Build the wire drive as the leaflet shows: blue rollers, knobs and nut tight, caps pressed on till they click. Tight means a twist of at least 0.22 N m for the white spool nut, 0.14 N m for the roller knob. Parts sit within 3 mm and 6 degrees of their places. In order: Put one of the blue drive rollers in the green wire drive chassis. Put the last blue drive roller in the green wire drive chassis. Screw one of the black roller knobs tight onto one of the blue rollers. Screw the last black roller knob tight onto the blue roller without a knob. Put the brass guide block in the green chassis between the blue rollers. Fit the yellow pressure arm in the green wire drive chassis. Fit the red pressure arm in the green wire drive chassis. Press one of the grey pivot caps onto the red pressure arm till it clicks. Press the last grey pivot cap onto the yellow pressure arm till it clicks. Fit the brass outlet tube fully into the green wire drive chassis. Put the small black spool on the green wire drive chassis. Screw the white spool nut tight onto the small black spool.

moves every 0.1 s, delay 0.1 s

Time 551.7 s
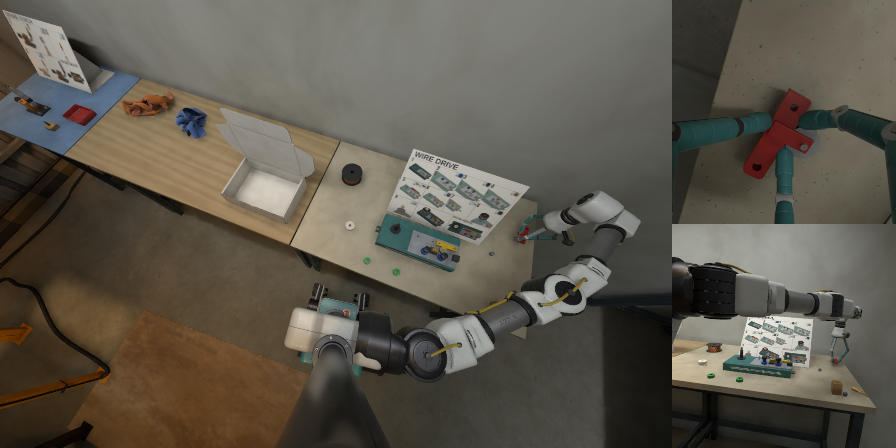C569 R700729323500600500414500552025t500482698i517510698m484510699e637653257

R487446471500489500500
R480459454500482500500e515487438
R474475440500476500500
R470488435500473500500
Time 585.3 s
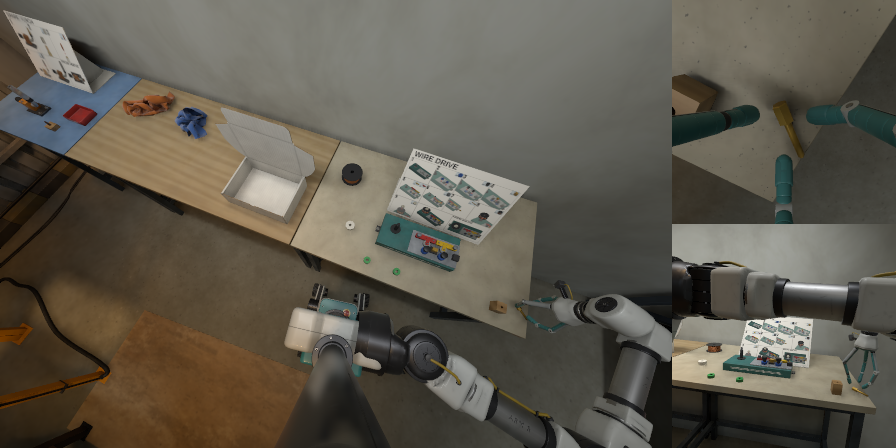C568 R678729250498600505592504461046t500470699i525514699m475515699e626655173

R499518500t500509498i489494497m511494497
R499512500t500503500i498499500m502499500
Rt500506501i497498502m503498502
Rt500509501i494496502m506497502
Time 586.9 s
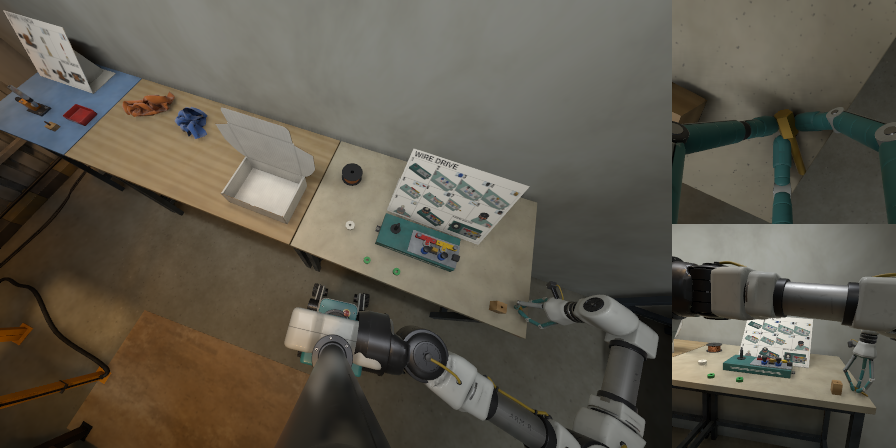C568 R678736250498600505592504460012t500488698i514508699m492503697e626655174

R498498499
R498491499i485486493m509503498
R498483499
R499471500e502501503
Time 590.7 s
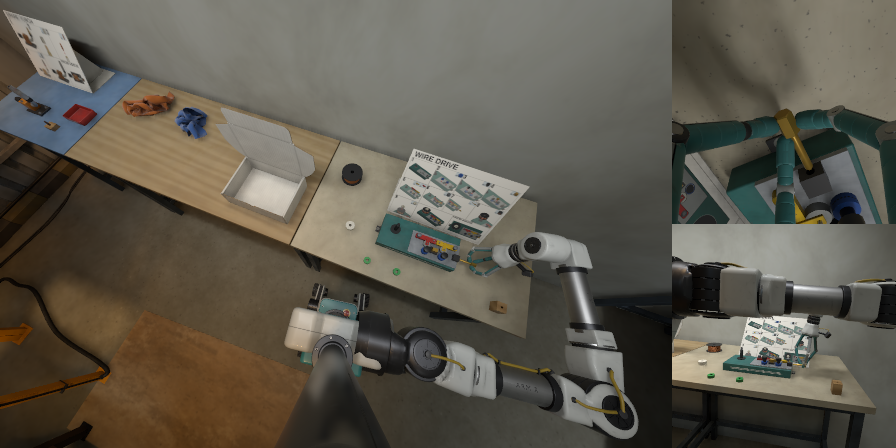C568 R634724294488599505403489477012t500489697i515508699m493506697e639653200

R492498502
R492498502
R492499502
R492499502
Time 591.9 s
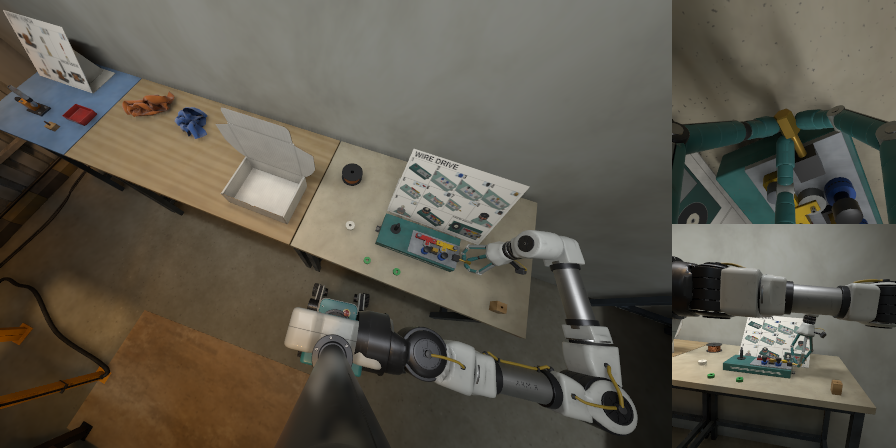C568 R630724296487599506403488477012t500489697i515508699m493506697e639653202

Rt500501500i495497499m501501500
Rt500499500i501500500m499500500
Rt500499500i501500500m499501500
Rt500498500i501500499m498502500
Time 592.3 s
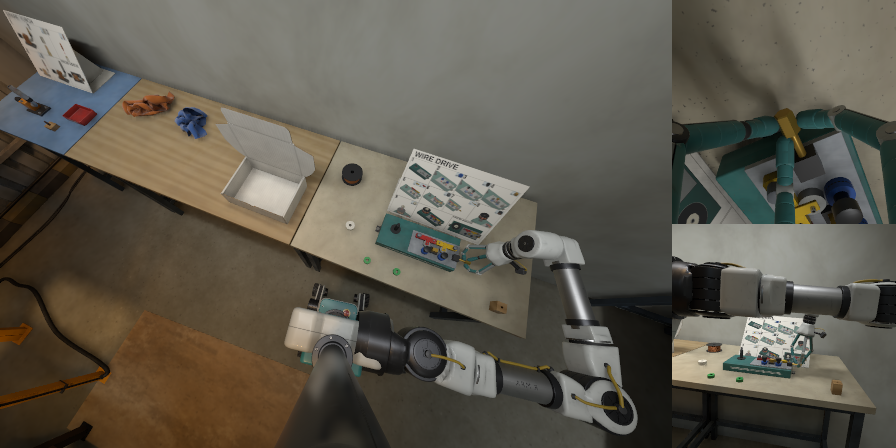C568 R630724296487599506403488477014t500488698i517509700m492505698e639653202

Rt500498500i501501499m498502500
Rt500494500i504503499m493504500
Rt500491501i504503500m491505501
Ri502502500m491504501
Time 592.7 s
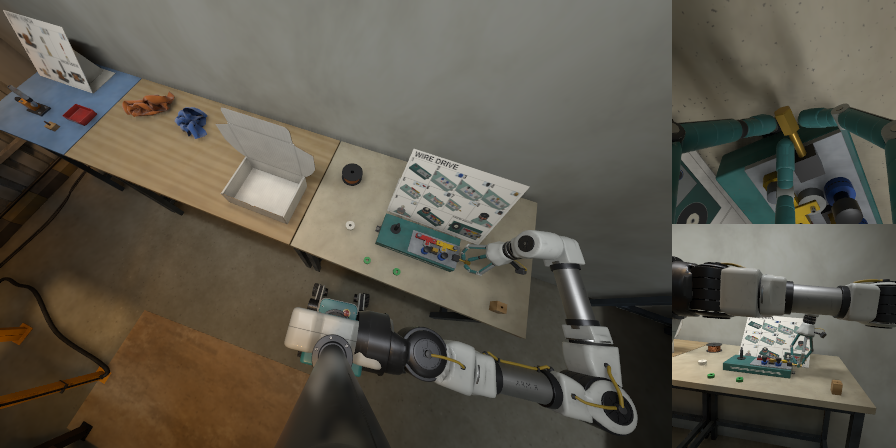C568 R630724296487599506403488477021t500484698i519510699m489508698e639653202

Rt500496501m495502501
R499499499500501500500t500498501m497501501
R500498498501508505500
R502497497501515511500
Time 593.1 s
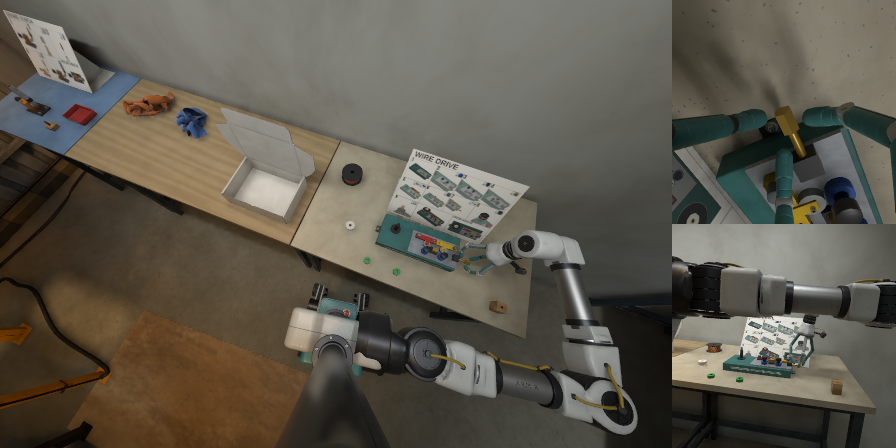C568 R630724296487599506403488477035t500477699i521512699m480512699e639653202

R504496495501523516500
R506495494500527520500e496502484
R506495494499529522500e496504485
R506495494498529523500
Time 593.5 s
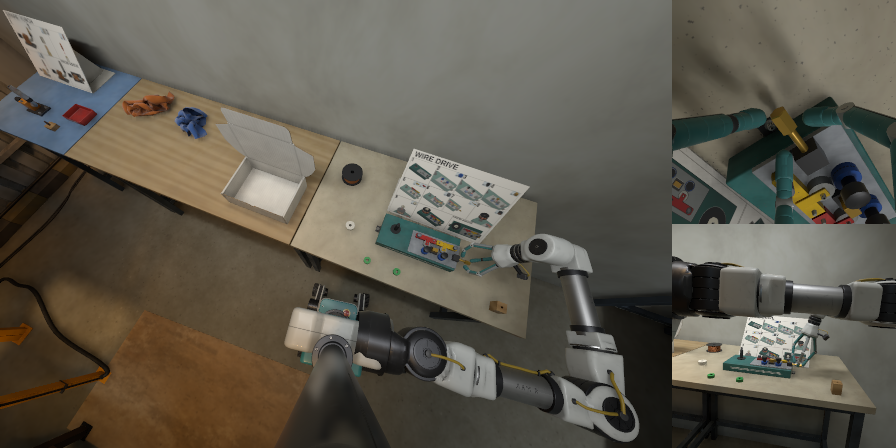C568 R630723295475596510403475496035t500476699i521512699m479512699e638652199

R506495495497527523500
R505496495496524521500
R501497497496517516500
R497497499
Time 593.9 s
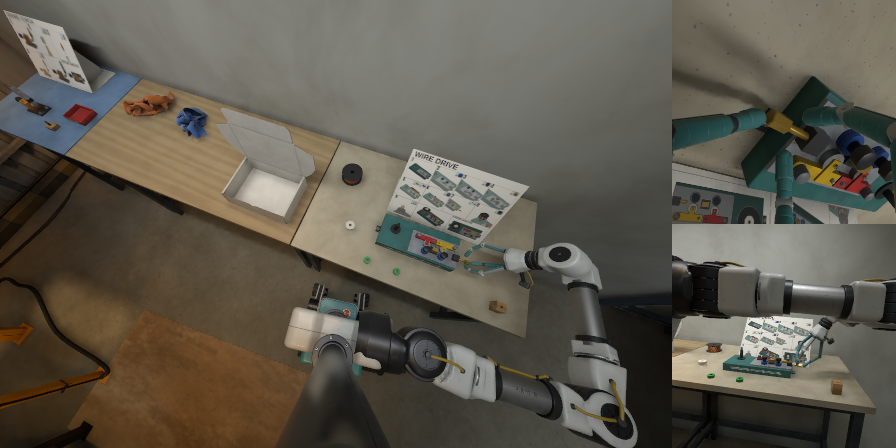C568 R631722294456588518415453524035t500476699i521512699m479512699e637654195

R494498501
R492498502500502501500
R491498502
R491498502
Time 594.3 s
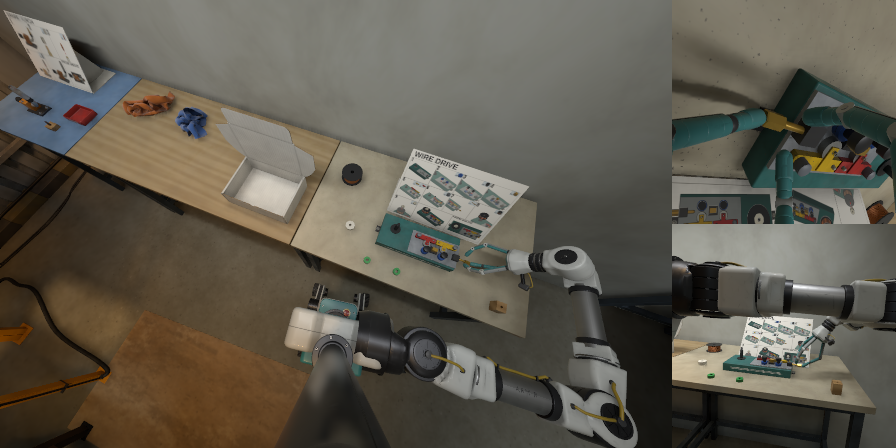C568 R630722295451585520421447532036t500476700i521512699m479512699e637654195

R491498503
R490499503
R491499503
R491499502
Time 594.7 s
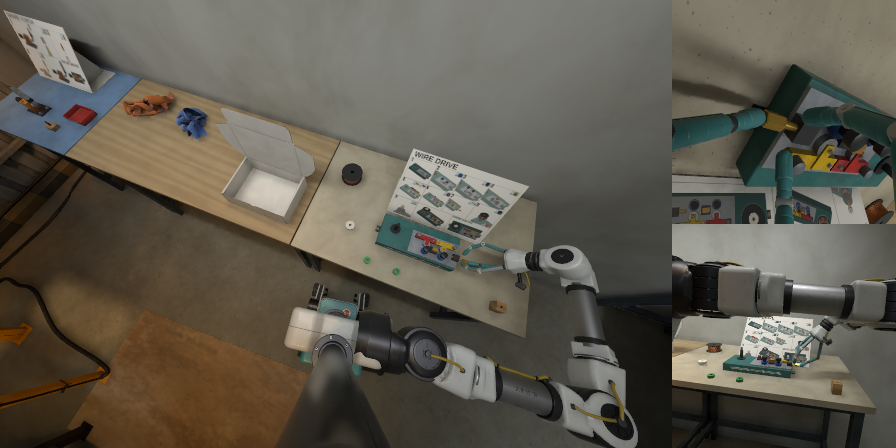C568 R627721296451585520421447532036t500476700i521512699m479512699e637653195

R492498502
R491498502
R491498502
R491498502
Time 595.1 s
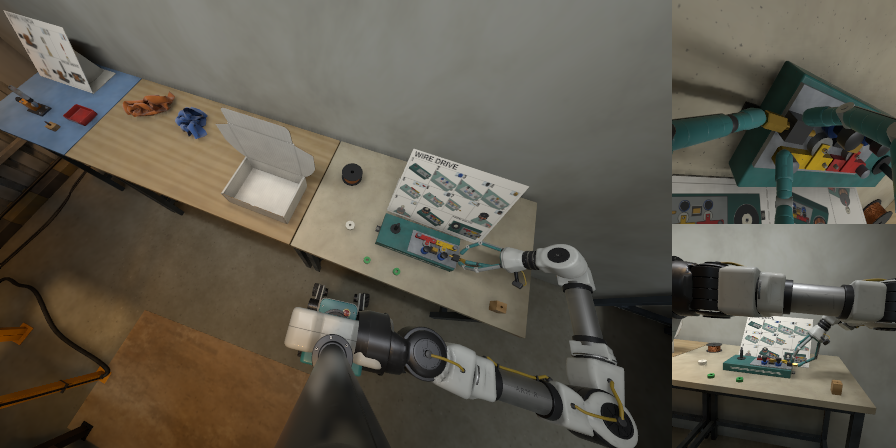C568 R625721296451585520421447532036t500476700i521512699m479512699e637653195

hold
hold
R499499499t500501500
R502499498
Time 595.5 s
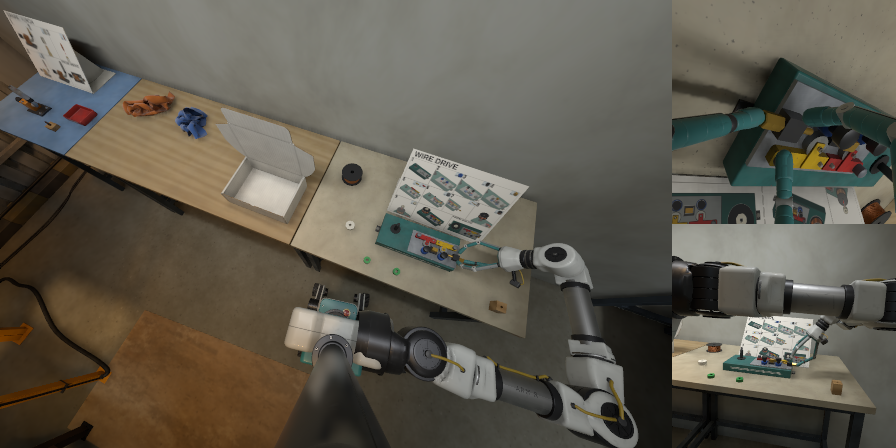C568 R623721297451585520421447532036t500475700i521512699m479512699e637653195

R504499497
R505499497
hold
hold
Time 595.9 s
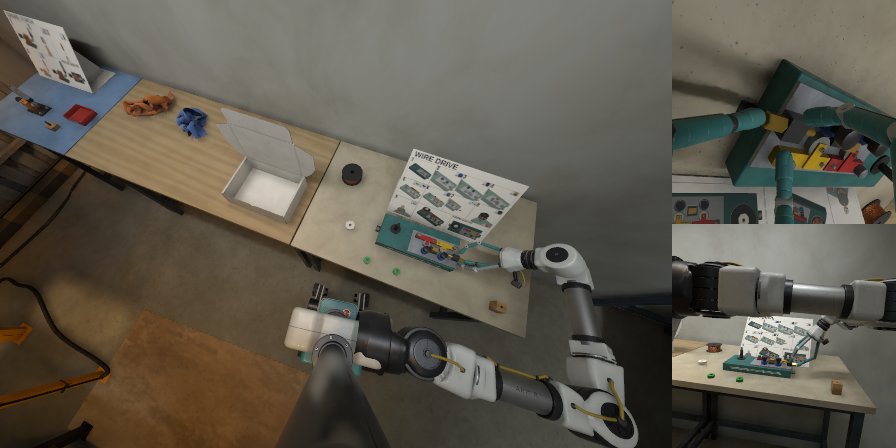C568 R625721297451585520421447532036t500476700i521512699m479512699e637653195

hold
hold
R499491499
R498482499t500499500m499500500
R495470501
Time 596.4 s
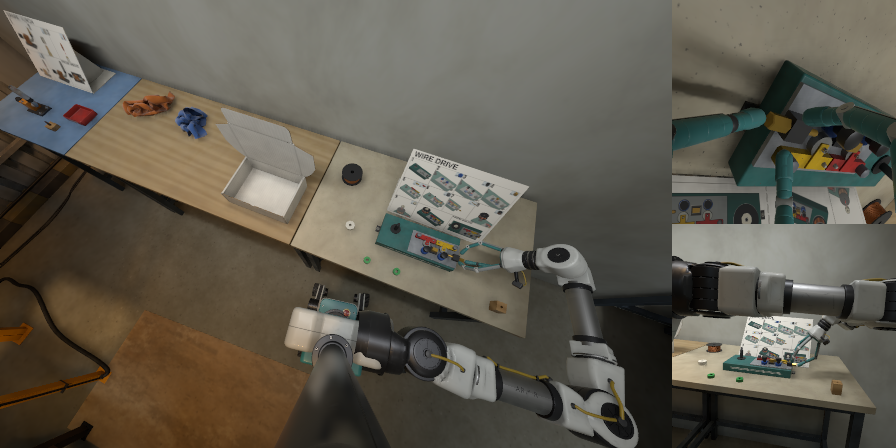C568 R625721296451585520422447532036t500476700i521512699m479512699e637653195

R489462504500499499500t500497500i502502501m497502500
R476463513500499498500i503502501
R461468522499499496500t500498500
R446478530498498495500t500496500i504502500m497502500
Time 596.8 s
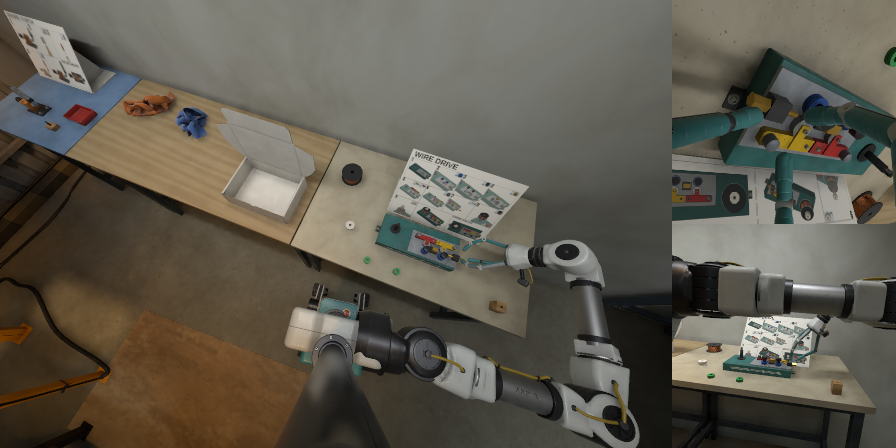C568 R623712298452585520421448532041t500473700i523514700m477514699e637653196

R437487535498498494500t500498500i502501500m498501500
R432493538498498494500t500495500i505503500m495503500
R430496539499498494500t500498500i502501500m498501500
R429497539499498494500t500493500i506503500m494503500
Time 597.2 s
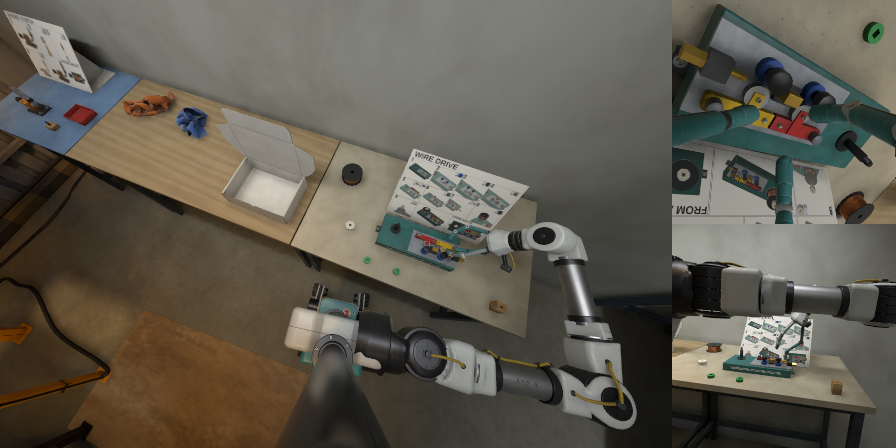C568 R607707308457588517417453532049t500469700i527516700m473516699e640652206

R430498538499498493500t500498500i502501500m498501500
R430498538499498493500t500494500i506503500m494503500e502497568
R430498539499498493500t500498500i502501500m498501500e497495574
R430498539499498494500t500493500i506504500m494504500e492490576
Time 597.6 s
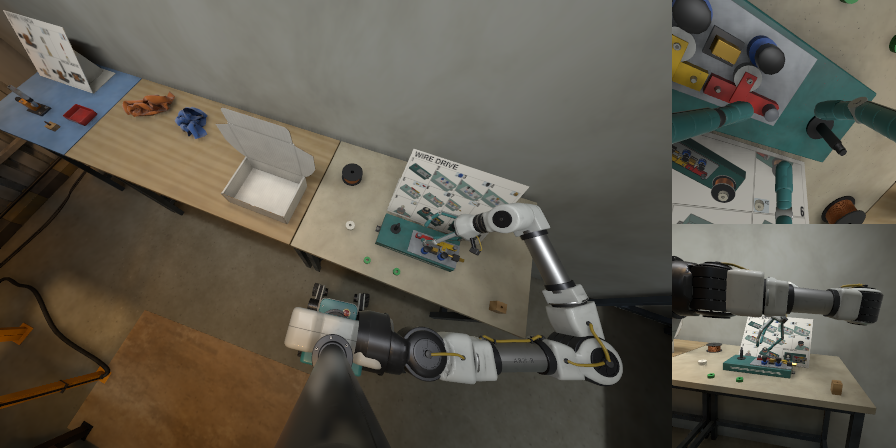C569 R586707320463592515414460531060t500464700i531518700m469518699e642653226

R430498539499498494500t500498500i502501500m498501500
R430498538499498494500t500494500i506503500m494503500
R430498538499498493500t500498500i502501500m498501500
R430498539499498493500t500493500i506504500m494504500
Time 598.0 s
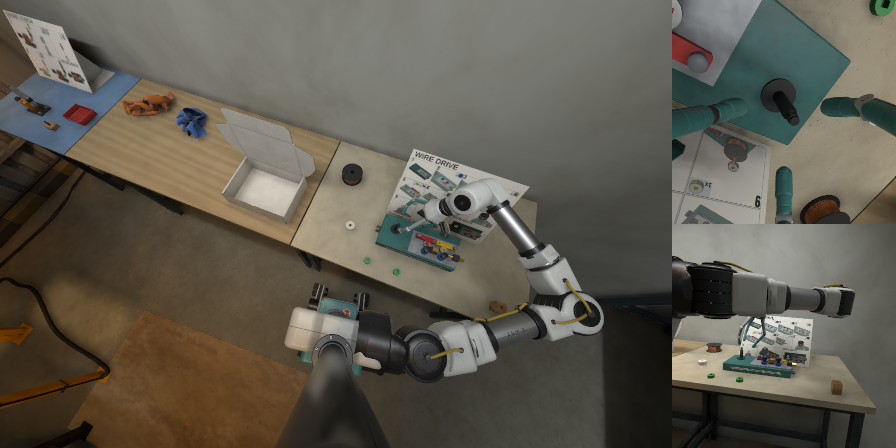C569 R566707332469594512410466529071t500458700i536521700m464521699e639650251

R429498539499498493500t500498500i502501500m498501500
R429498539499498494500t500493500i506503500m494504500e454486576
R429499538498499494500t500498500i502501500m498501500e449487572
R430499538498499494500t500493500i506504500m494504500
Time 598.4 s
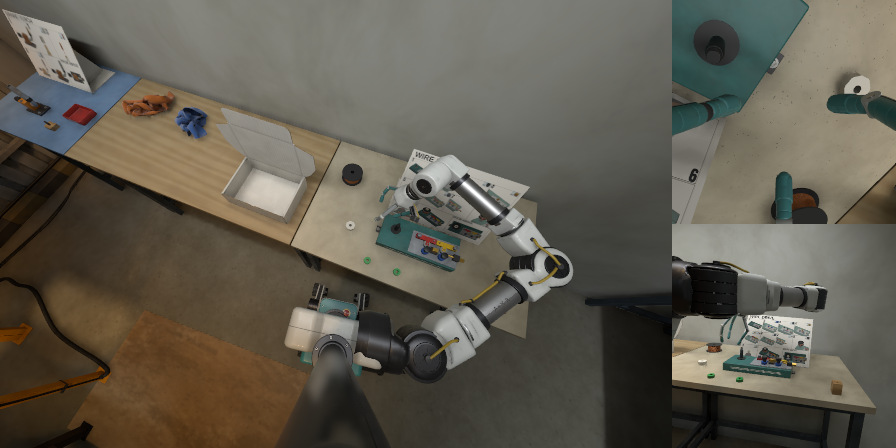C569 R545707344475596510408474528083t500452700i541524700m459524699e628646277

R430499538499498493500t500498500i503502500m497501500
R430498538499498493500t500493500i506504500m494504500
R431498539499498493500t500497500i503501500m497501500
R437498545499498493500t500493500i506504500m494504500
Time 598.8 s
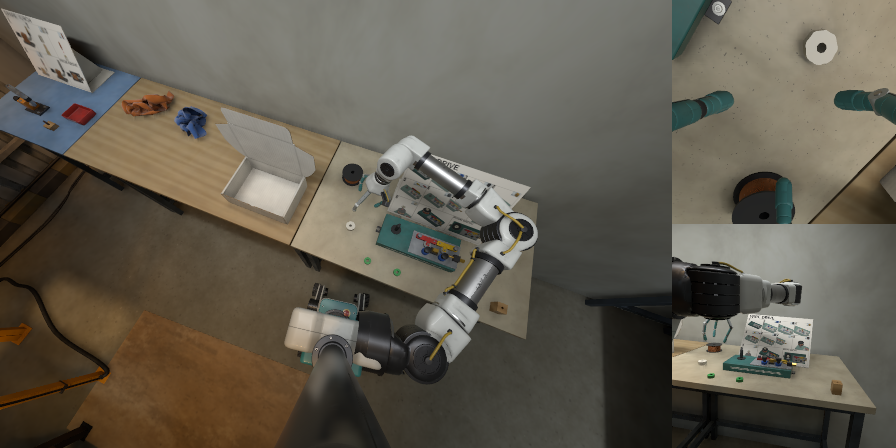C569 R525707355482598507405481526096t500446700i547527700m453527699e609642298

R446499552499498493500t500497500i503502500m497502500
R468499560498498493500t500493500i506504500m493504500
R490499566498498493500t500497500i503502500m497502500
R509499570499498493500t500493500i507504500m494504500
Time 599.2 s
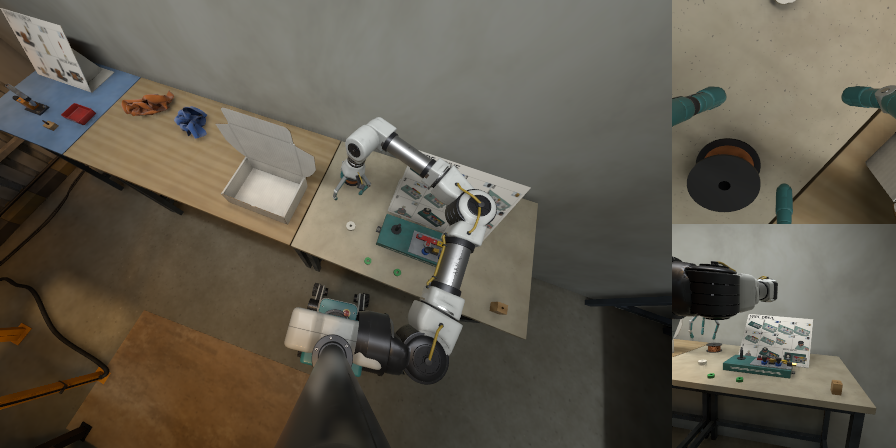C569 R509706370489599504404489525110t500439700i553531700m447531700e586639312

R520500571499498494500t500497500i503502500m497502500
R523503567499498494500t500492500i507504500m493504500
R523508559499498495500t500496500i503502500m497502500
R518516544500498495500t500494500i505503500m495503500
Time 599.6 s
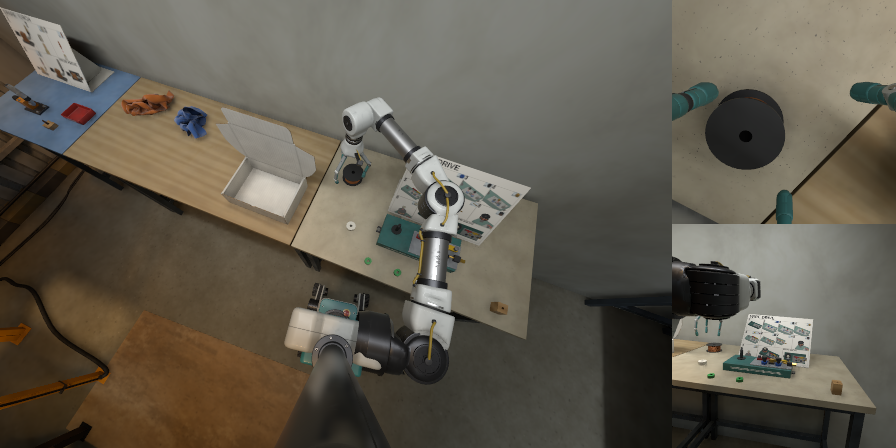C569 R514707392496600500403496523124t500432700i559535700m441535700e568640318

R513522530
R508523516
R504521507i501500499
R501513502
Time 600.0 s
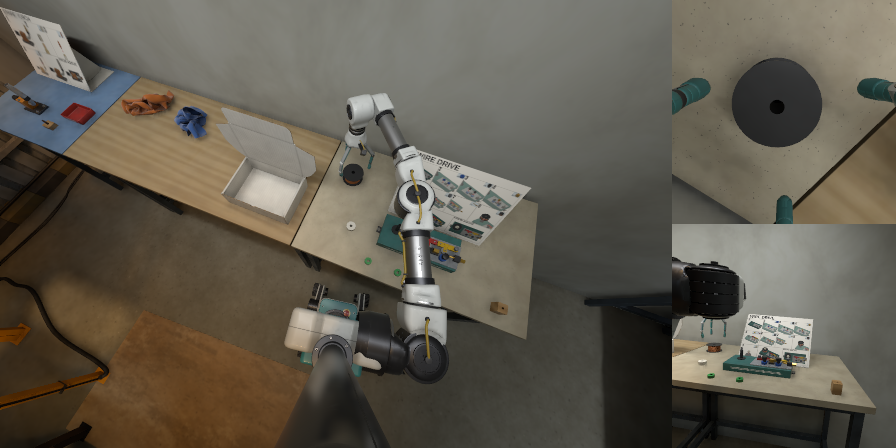C569 R519713403499600499402500521135t500426700i564537700m436537700e554644321

hold
hold
hold
hold
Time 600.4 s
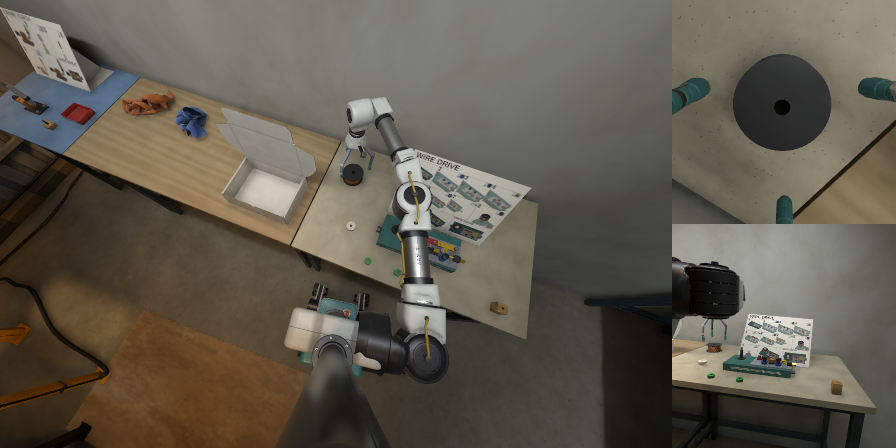C569 R519716404500600500402500521136t500426700i564537699m436537700e553646321

hold
hold
R499499498
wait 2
R500500497500493500500t500501499i499500500m500499499
R500500497500486500500t500504500i493496501m506496501
R500501497500475500500t500501500i498499500m501499500
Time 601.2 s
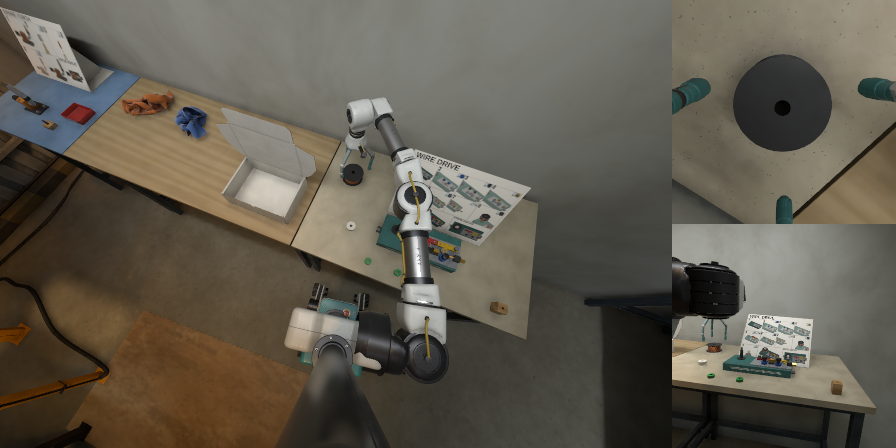C569 R520716404500600500402500518134t500427699i564537699m437537699e554646321

R500502497500466500500t500505501i494496501m506497501
R499502497500461499500t500510501i489494501m511493501
R500503497500458499500t500499500i500500499m499500500
R500502497500457500500t500498499i504503499m496502499
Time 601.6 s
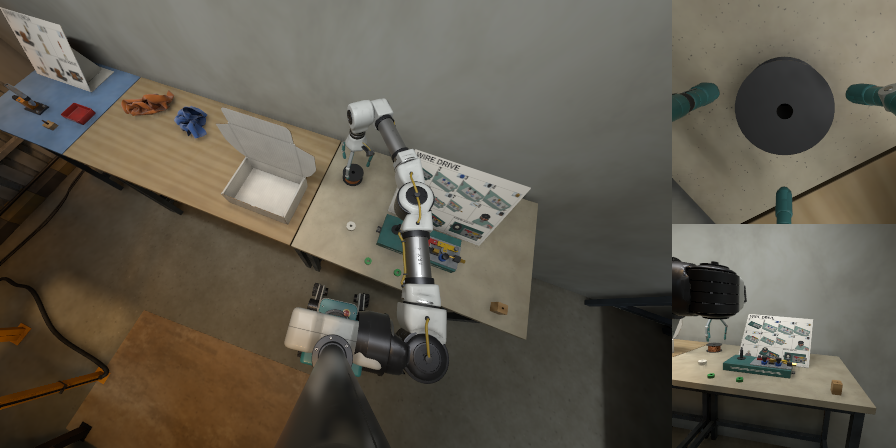C569 R520717404500600500401500484113t500435701i553531701m446531701e555646321

R500503496500457500500t500499499i505502499m496503499
R500503496500457500500
R500503496500457500500i498499500m502499500
R500503497500457500500t500503500i495498500m504498500
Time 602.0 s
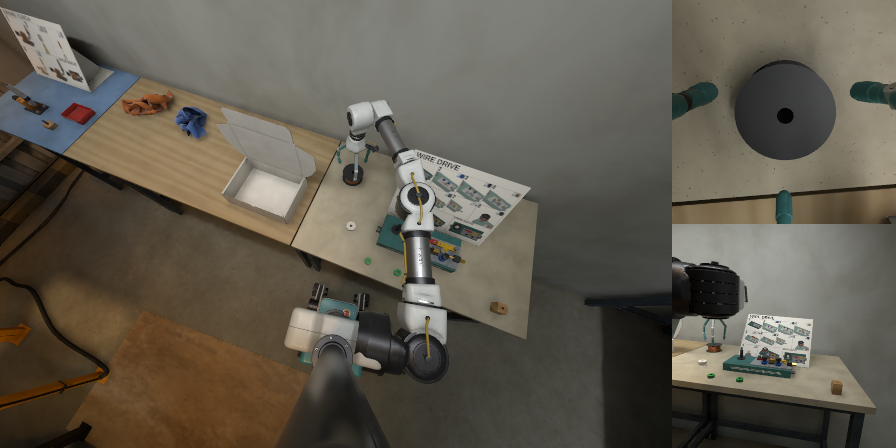C569 R520718403500600500418500442122t500433700i559533699m441534700e556647321

R500504497500457500500t500509500i488493500m511494500
R500506497500458500500t500502500i498499500m501499500
R500510497500461500500i503502500
R500520497500471500500
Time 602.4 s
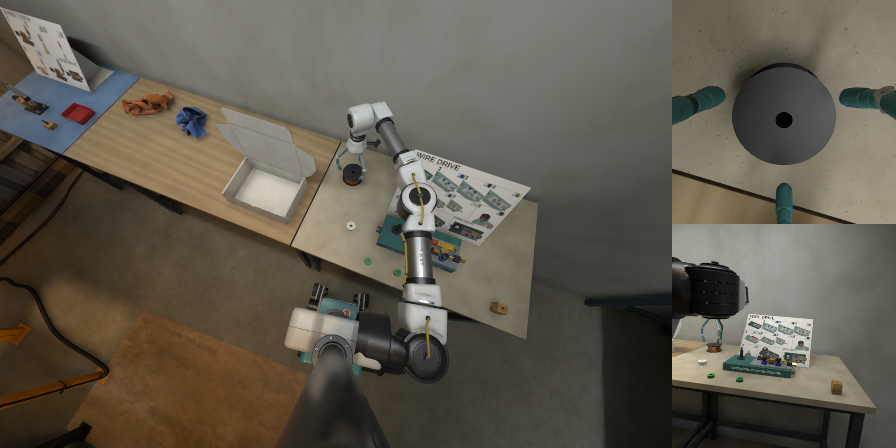C569 R520720402500600500452500412110t500438700i552530699m447531700e557648321

R499531498
R499535498
R499533499i501500500
R499525498
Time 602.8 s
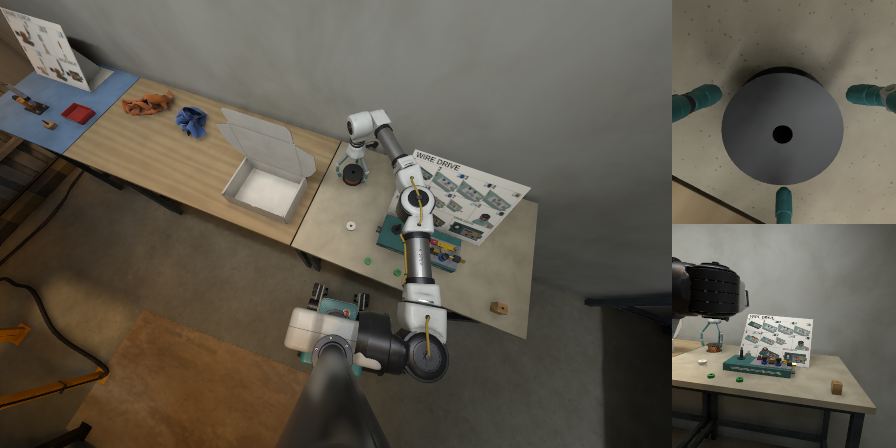C569 R521729402500600499470500405115t500436700i555532699m444532700e558652321

R499517498t500503500i497498500m502499500
Rt500505500i495497500m504498500
Rt500505500
Rt500505500i495497500m504498500
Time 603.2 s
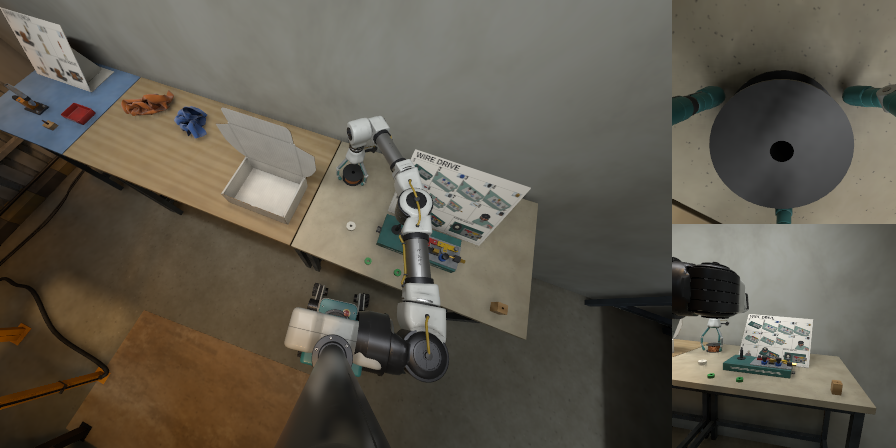C569 R521735402500600500470500404108t500440700i552530699m447530700e558655321

Rt500505500i495497500m504498500
R499499499t500505500i495498500m504498500
Rt500505500i495498500m504498500
Rt500505500i496497500m504498500
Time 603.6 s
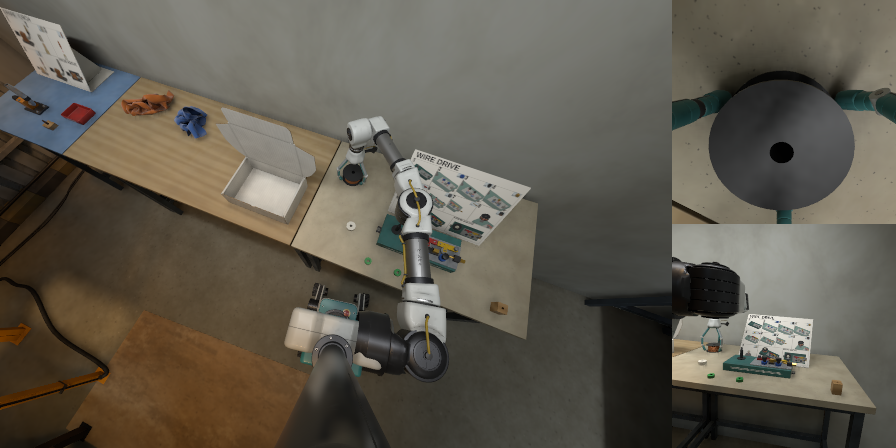C569 R521735402500600500470500404096t500446700i546527699m452528700e558656321

Rt500505500i496497500m504497500
Rt500505500i496497500m504497500
Rt500505500i496498500m504497500
Rt500505500i496498500m504498500
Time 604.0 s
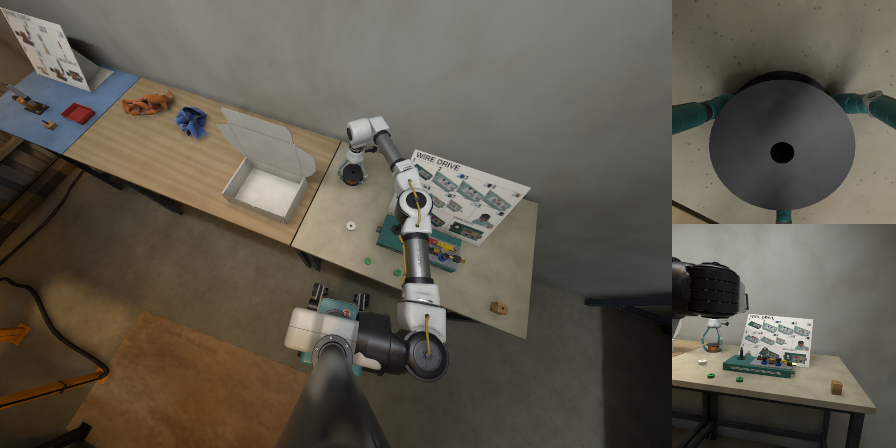C569 R521735402500600500470500404083t500453700i541523699m457525700e557656321

Rt500505500i496498500m504498500
Rt500499500i496498500m504498500
Rt500499500i496498500m504498500
Ri499500500m504498500
Ri500501500m505497500
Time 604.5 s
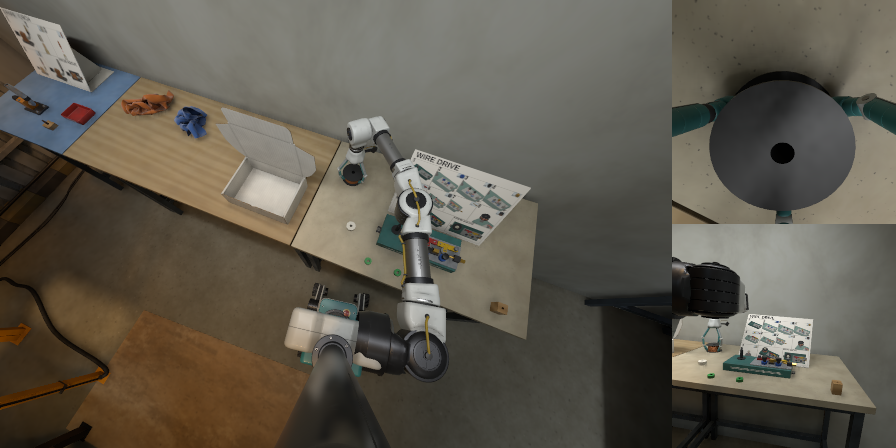C569 R521735402500600500470500404075t500455700i537521700m462522700e557656321

Rt500506499i492496499m507496499
Rt500519497i476486495m522487495
Rt500531493i461478488m537479488
Rt500533492i458476486m542476486
Rt500531493
Rm542476486
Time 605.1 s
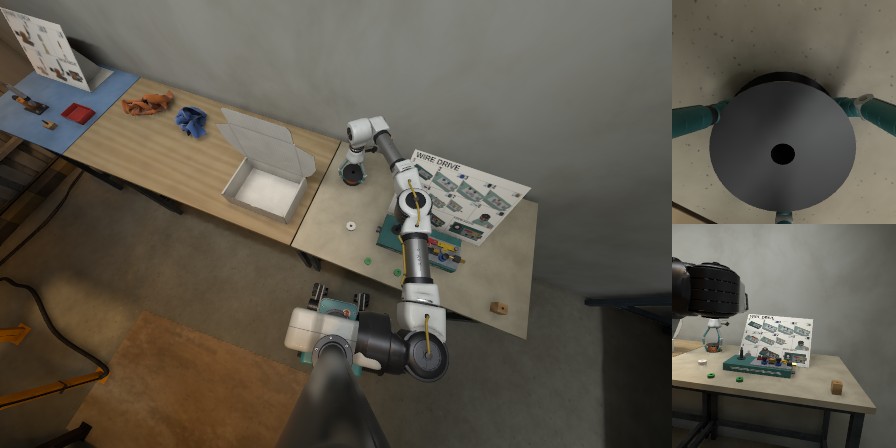C569 R521735402500600499470499405069t500459698i535520699m464521699e557656320

R498497498i459477486
R498491498
R498483498
R499470498
R499457498i458478485m542475485
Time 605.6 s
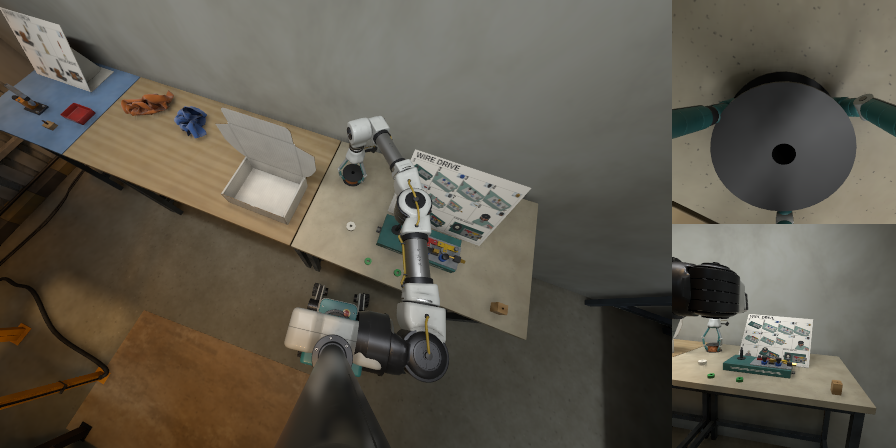C569 R520734401500600499470499404069t500459698i535520699m464521700e557655320

R499445498
R500434495501498500500
R507434486500493500500
R514439475500487500500
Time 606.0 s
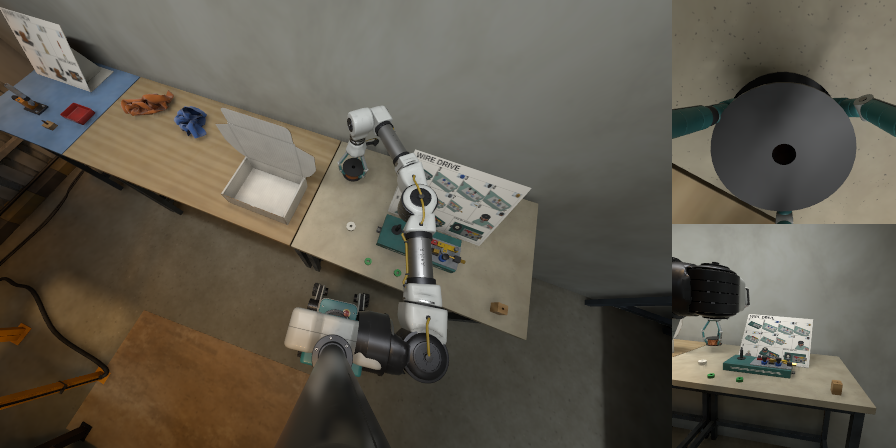C569 R520721401500600500471500404069t500459698i535520699m464521700e559648320

R521456463500480500500i458478485m541476485
R525472456500476500500
R528485451500473500500
R529492450499472500500
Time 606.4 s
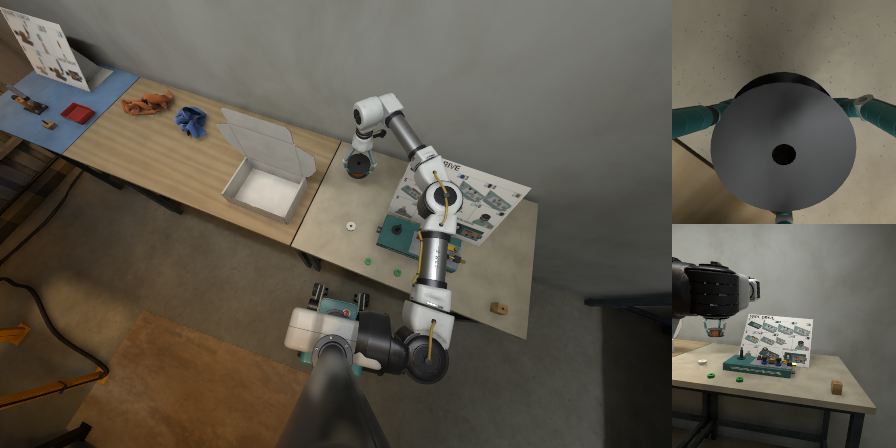C569 R526707393500600500487500401069t500459698i534520699m464521700e573640316

R529494449499472500500e556497476
R528495449499472500500e553499474
R528495449499472500500t500529493i457479485e549498473
R528495449499472500500e548502471
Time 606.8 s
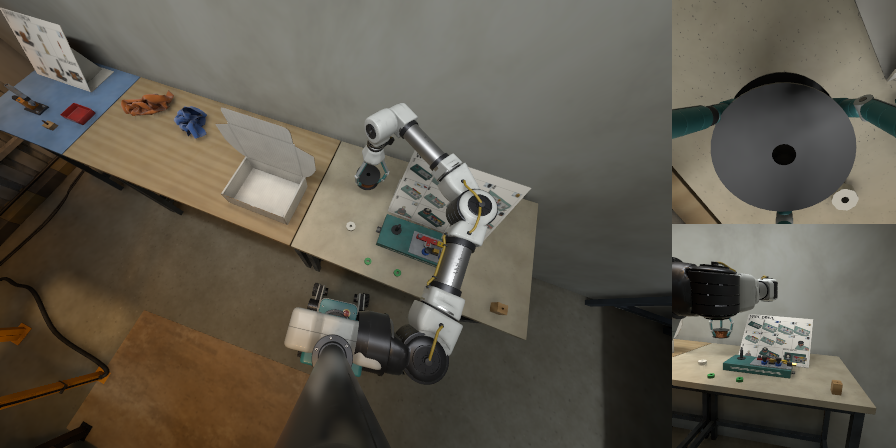C569 R535706378500600501517501401069t500459698i534520699m464521700e591638309

R528495450499472500500t500529494m542477486e545502470
R528496450499471500500e544504468
R528496450499471500500e541502467
R528495450499472500500e540503465
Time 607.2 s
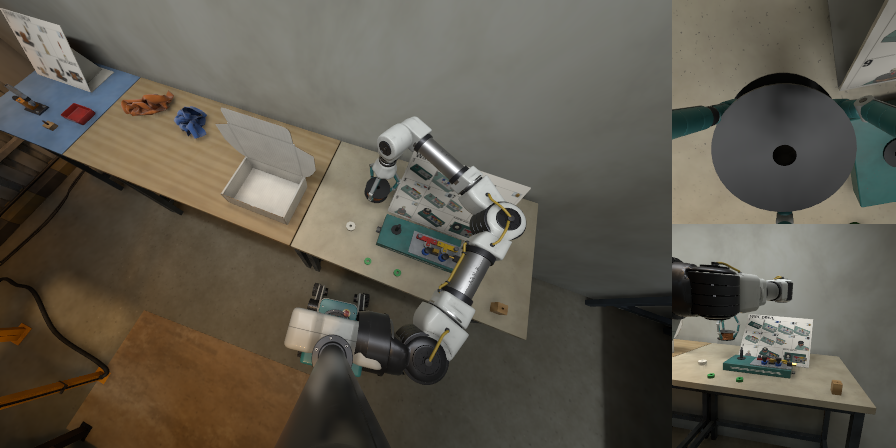C569 R543706363500600501546501411069t500460698i534521699m464522700e606639299

R528495450499472500500e538502463
R528495450499472500500
R528496451499472499500
R527496452499473499500
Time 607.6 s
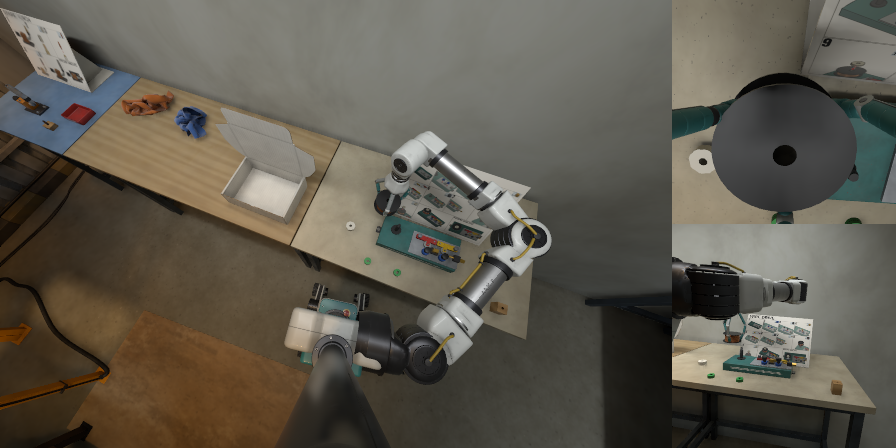C569 R552706349500600501570501429069t500460698i534521699m464522700e618640288

R524496457499476500500
R521497463499479500500t500527494i457480485
R517498470499483500500
R512500476499487500500
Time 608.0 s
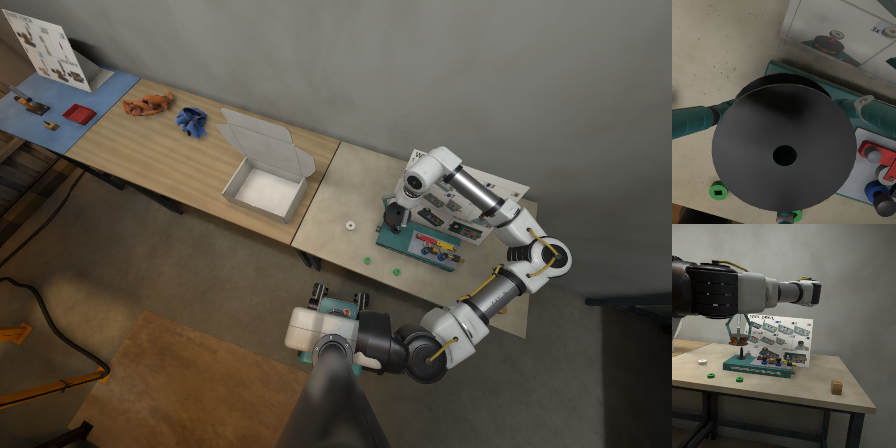C569 R560707336500600501587500450069t500460698i534521699m464522700e627642278

R507501484500491500500
R503501491
R500499496500498499500
R499497498499500499500
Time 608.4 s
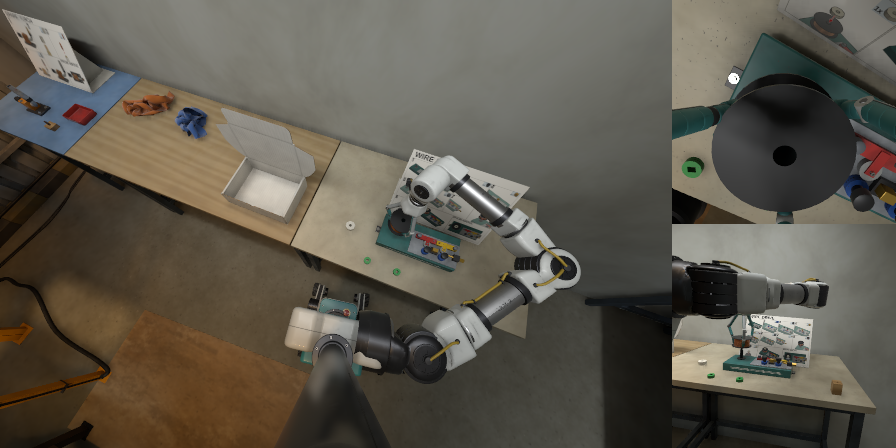C569 R563708330500600500592500461069t500460698i534521699m463522700e630643272

hold
Ri457480485m543477485
R499495499500500500500
hold
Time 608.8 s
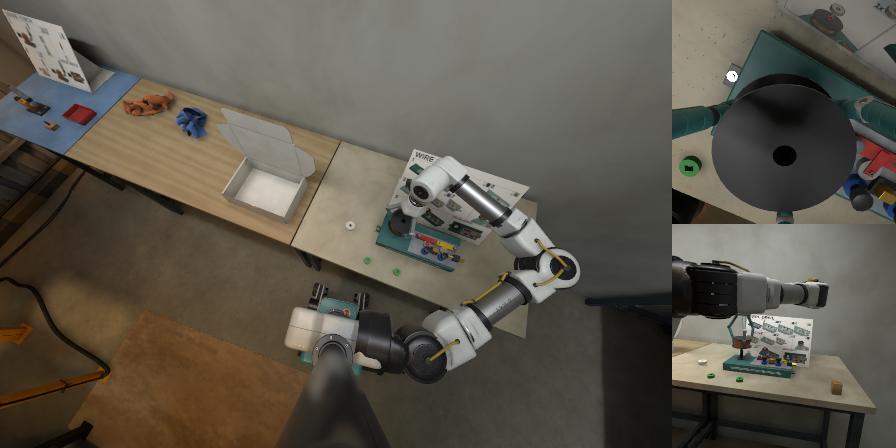C569 R564708330500600500592500461069t500460698i534521699m463522700e630643272

hold
R498496499
R498497500
R497498501500500499500
R497498503500500498500
R496498503
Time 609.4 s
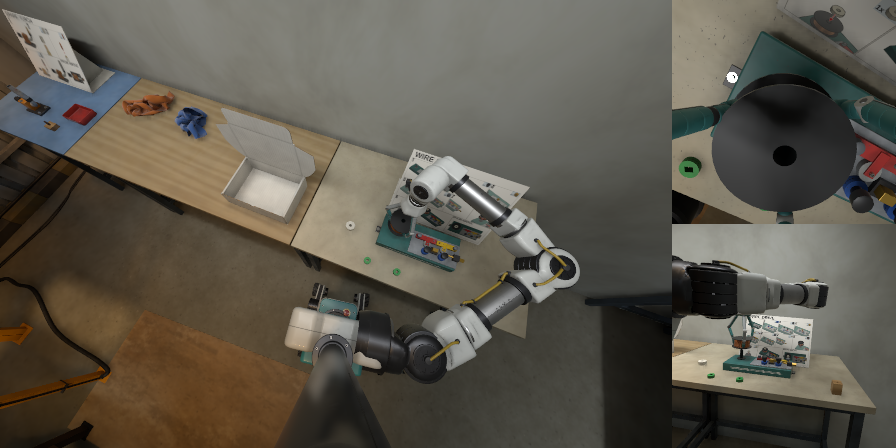C569 R564709330500600500592500461069t500460698i534521699m463522700e630643273

R497500502t500527495i456480485m544478485
R497501501500500499500
R498503500
R499503499
